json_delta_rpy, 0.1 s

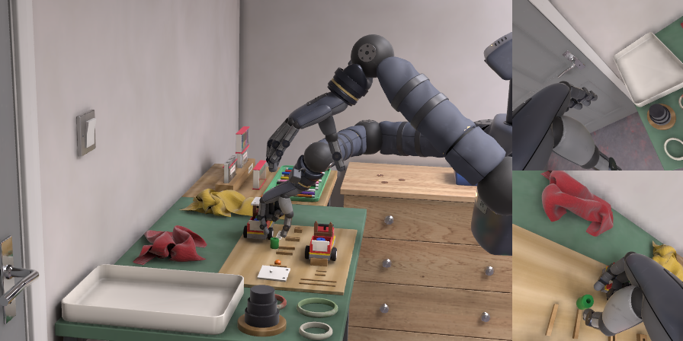R 590 -139 903, 0 0 -100, 93 -38 0, 18, tips 15 24 125, 15 70 125, 6 44 74, -10 40 66, -22 39 60. L 520 390 1200, 0 0 -100, -100 0 0, 96, tips 15 12 123, 21 -106 124, 4 -106 125, -13 -107 122, -28 -104 102. Camera 533 1865 1550, 5 -97 -24, -100 -6 2

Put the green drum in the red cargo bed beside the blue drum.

{"right": {"position": {"x": 0.0, "y": 0.5, "z": -1.7}, "grip": 0.18}}
